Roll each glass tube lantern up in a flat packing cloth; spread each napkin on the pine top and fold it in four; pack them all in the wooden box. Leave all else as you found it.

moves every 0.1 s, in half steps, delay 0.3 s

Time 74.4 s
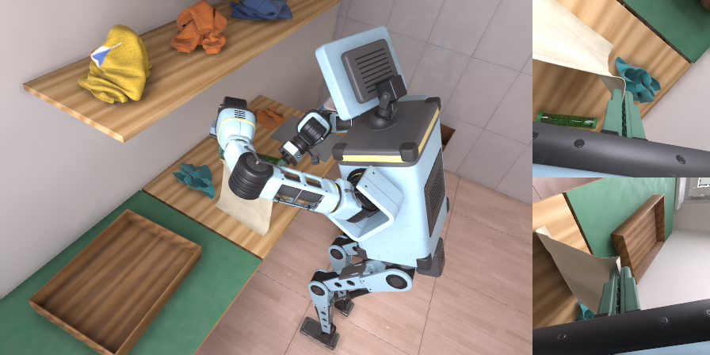C544 R525719478439562450467423445002e579721568 L481718503482598511403481517002e505664421

R527550537502498497500 L522548541498504499500
R527550537502496497500 L522548541498504499500
R527548537502496497500 L521550538498506499500
R527550537503498495500 L521550538498506499500
R527550537 L522548541
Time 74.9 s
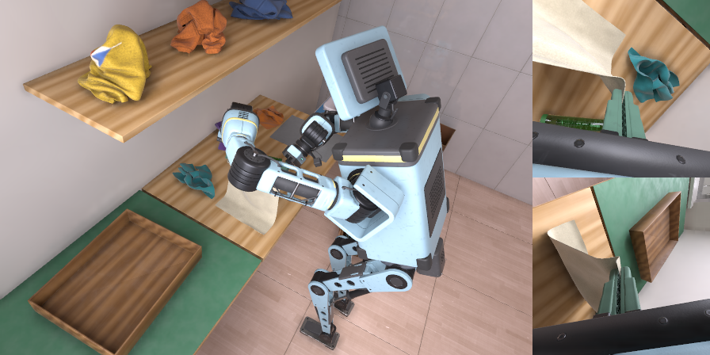C544 R531732488442565451465425443002e589728579 L487731514485598509404483521002e504667431

R527550537502498497500 L520548540500504500500
R527550537502496497500 L520550540498506499500e504522547
R527550537502496497500 L522550541498506499500e507518546
R527550537502496497500 L523548539498506499500
R527550537502498497500 L521548538
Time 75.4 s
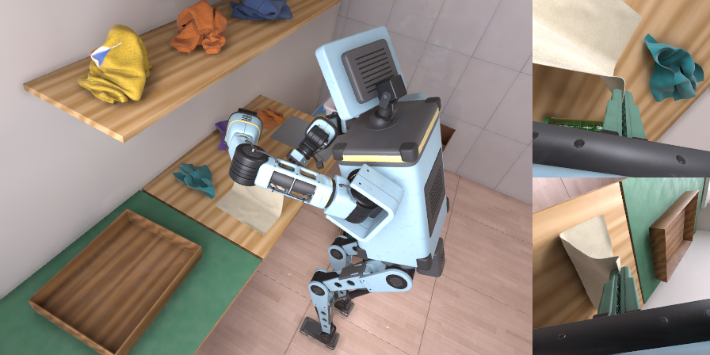C544 R537745498444567451464428441002e601734587 L493744524487599508404485526002e504674443

R527550537502498497500 L521548538498504499500
R527550537502496497500 L520548540498506499500
R527550537503496495500 L520550540498506499500
R527550537 L520548540500506500500
R527550537504498498500 L520548540500506500500
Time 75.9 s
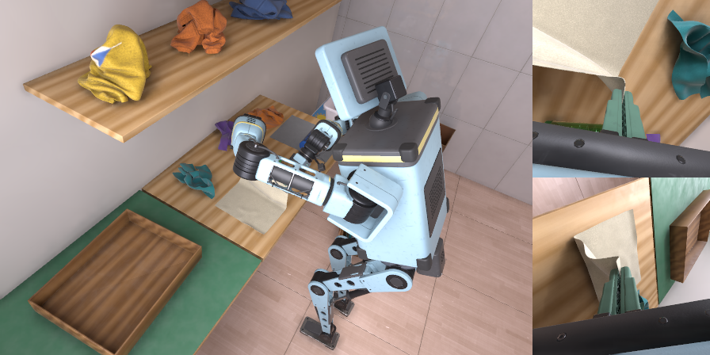C544 R543758509447570452463430439002e615738595 L500757534490599506405488530002e506681455

R527550537504498498500 L521548538498504499500e523530547
R527548537502498497500 L521546538498504499500e526530546
R526542534502498497500 L520540537500506500500e525530540
R524538533504498498500 L520538537498506499500e528530538
R524534531504498498500 L517532534499504497500e527528540
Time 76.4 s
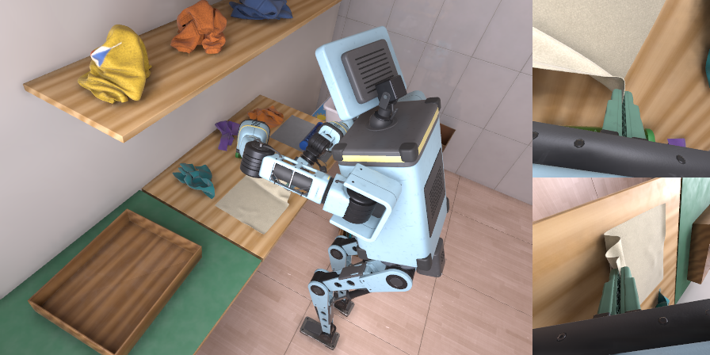C544 R550772520450573453462433437002e631738601 L506771546492600505406491534002e512692470

R524530531502498497500 L517528534499504497500
R521526527502498497500 L515522530
R519520523504498498500 L511518525500504500500
R516514516 L508512519
R511510509 L504508512500502500500
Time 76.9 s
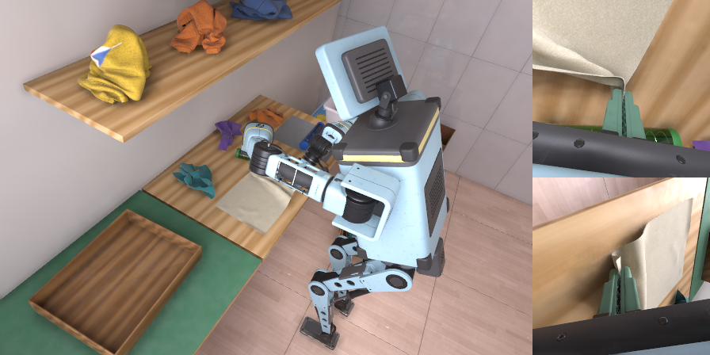C544 R555780528452575454461435435002e639736604 L512780554495600503407494537002e520700480

hold
L498500503
hold
hold
L497500501500500500510
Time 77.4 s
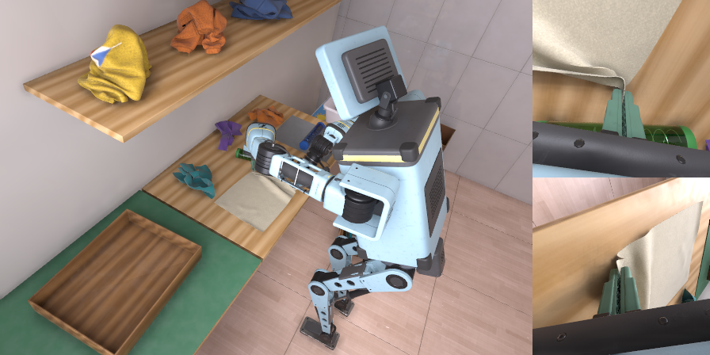C544 R556782531452575455461436434002e642735605 L513782557496600503408495539002e523702483

L497500501500500500505
L499498502501502503508
hold
L502500501500500500500
hold
L500500500500500500509
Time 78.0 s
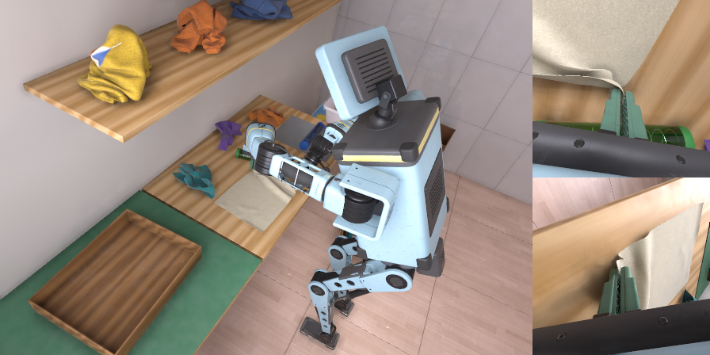C544 R557783531453576455461436434002e642735605 L513782557495600503408494539012e523702483

L500498500
L500494500500502500507
L501484498500506500500
L499472497499510502504
L499462497501514503500
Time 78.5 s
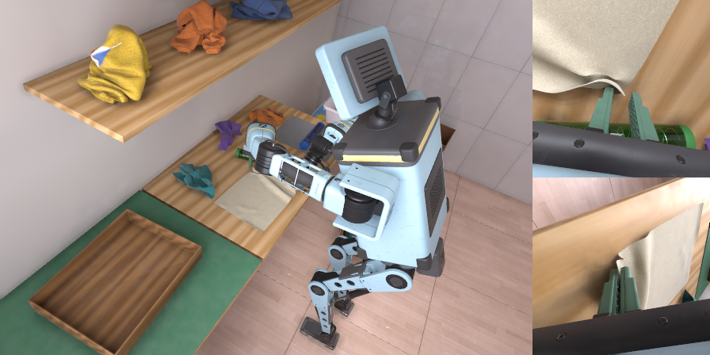C544 R557783531453576455461436434002e642735605 L513782557495600503408494539022e523702483

L500454496501516503504
L500452496501518503500
L501452498501520503504e490464494
L503460499498520503500
L505468503497524505504
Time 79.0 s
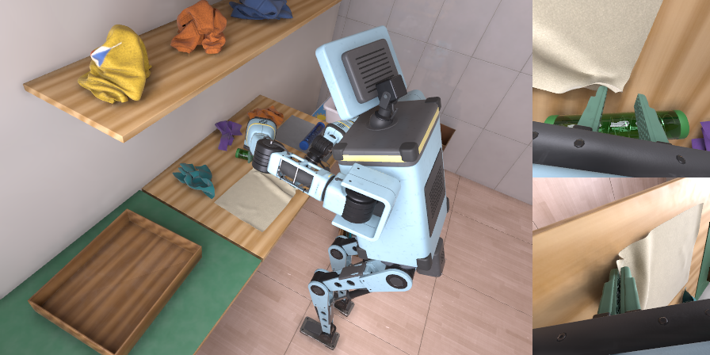C544 R557783531453575455461436434002e642735605 L513774556494600504413493548037e520697480

L508480507496528507500
L508488510495530509504
L510494511495532509500
L509494512495532509503
L511496513492532509500
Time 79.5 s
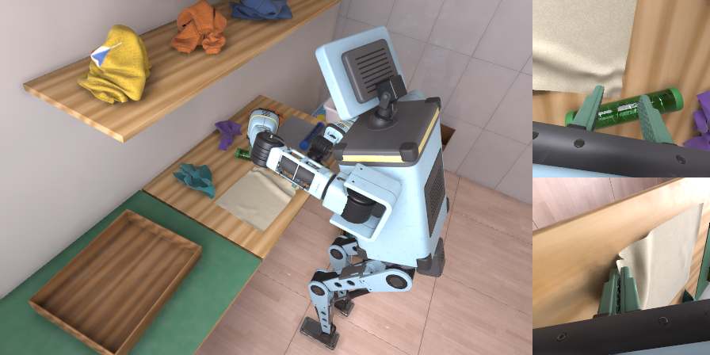C544 R557783531453576455461436434002e642735605 L514764557490599504426490566045e519690480

L509496512492532509504
L509496512495532509500e513492517
L509494512495532509504e512490514
L511494513494532510500e514492515
L511496513494532510503e513492513
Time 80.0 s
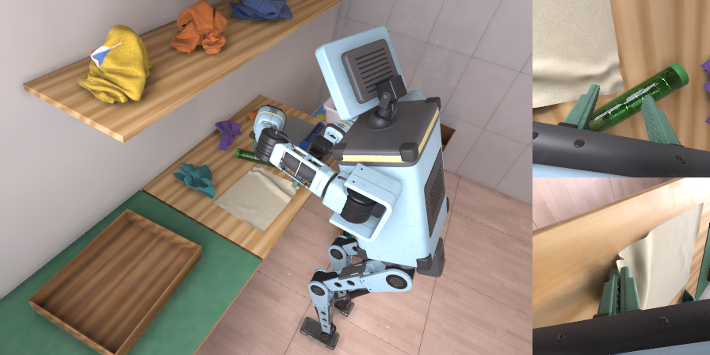C544 R557783531453576455461436434002e642735605 L517762560481598502453489587056e523688485

L511496513495532509500
L511496513495532509504
L509496512494532510500
L508494514494532510503
L510494515495532509500
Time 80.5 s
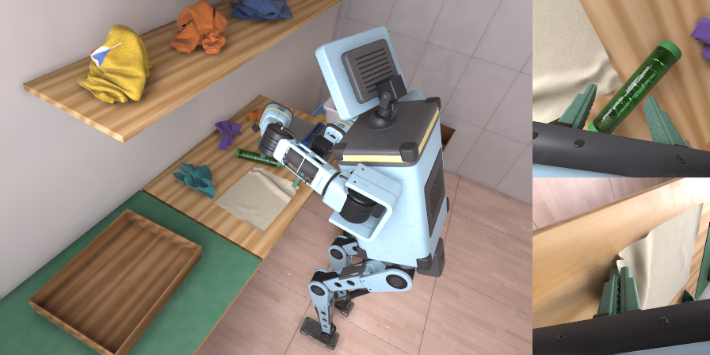C544 R557783531453576455461436434002e642735605 L520761563474597504479490597063e526687488

L511494513495532509504
L509494512494532510500
L509496512495528509500e511488509
L508498510496522507500
L506498506498514503500
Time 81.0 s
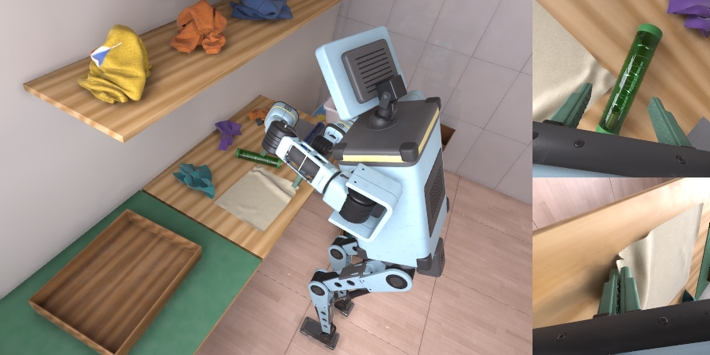C544 R557783531453576455461436434002e642735605 L522760567467594508510495599074e528686490

L501498503499506502500
hold
hold
hold
L496504502501500498500
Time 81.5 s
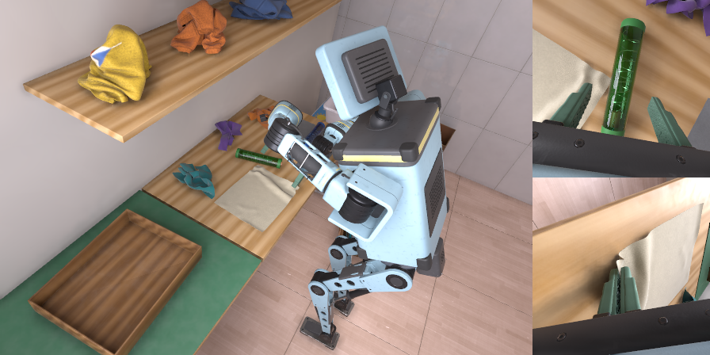C544 R557783531453576455461436434002e642735605 L524759569464593511528500596074e530684491

L488510504504500498493
L480520507507498497500
L472526509510498495494
L469528509511498493500
L468530511510498495496
L470532510509498496500
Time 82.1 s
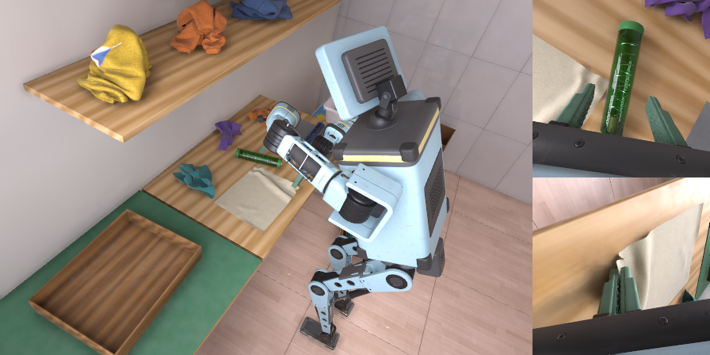C544 R557783531453576455461436434002e642735605 L521761570465593513527497596067e529686491

L479532508508498495500
L487532506
L492534505
L495536504
L495534504502500501500
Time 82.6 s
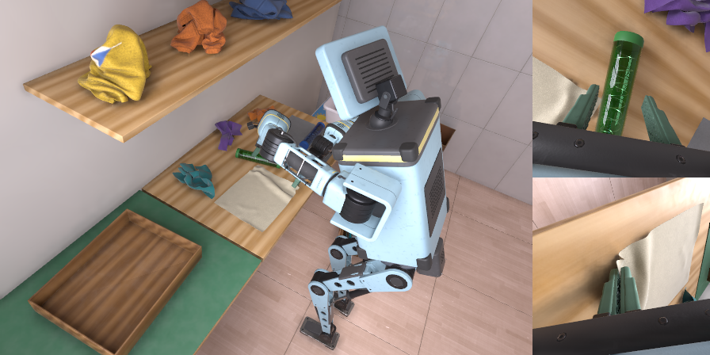C544 R557783531453576455461436434002e642735605 L513770573470593521524486596057e527695489

L496532502e510518506
L498530503e512516507
L499524502
L499516502
L497506501
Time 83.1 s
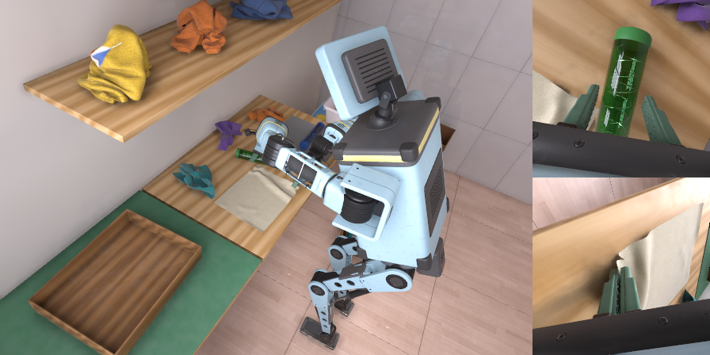C544 R557783531453576455461436434002e642735605 L512779574470593521524486596057e530700490

hold
hold
L500500500500500500494
hold
L500500500500500500494
L500500500500500500494
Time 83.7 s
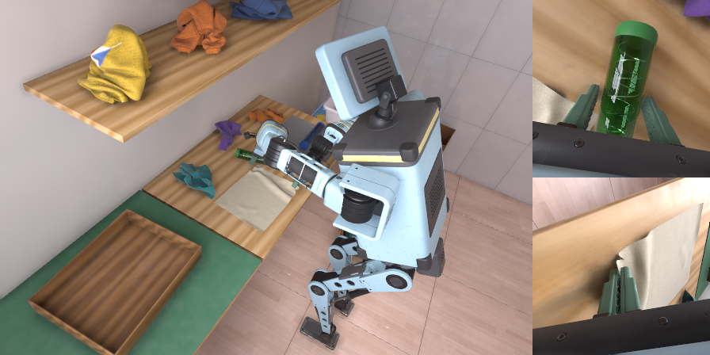C544 R557783531453576455461436434002e642735605 L512782574470593522525486596057e531703491

hold
L500500500500500500494
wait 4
L500496500
L500490500
L500482500
L500476500
